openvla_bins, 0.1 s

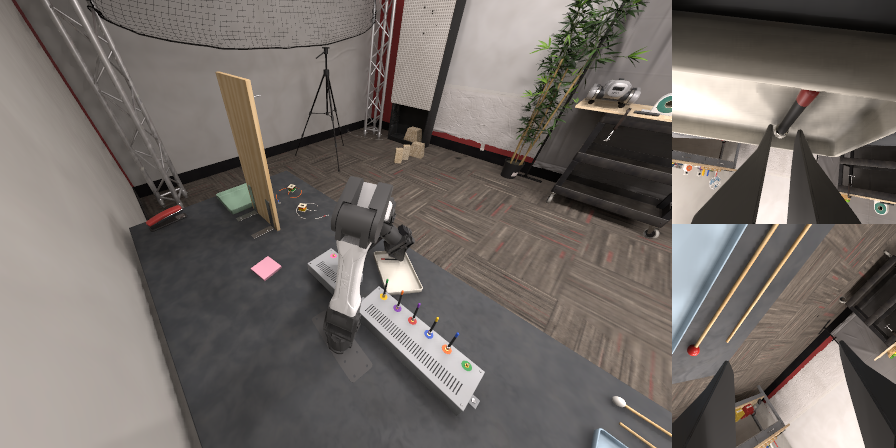R 600 390 281, 59 22 78, -15 -91 38, 75. L 233 121 850, 71 57 42, 5 -63 77, 17. Camera 656, 0 -77 -64

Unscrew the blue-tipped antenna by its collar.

128 128 128 128 128 128 255 127 125 124 126 128 130 57
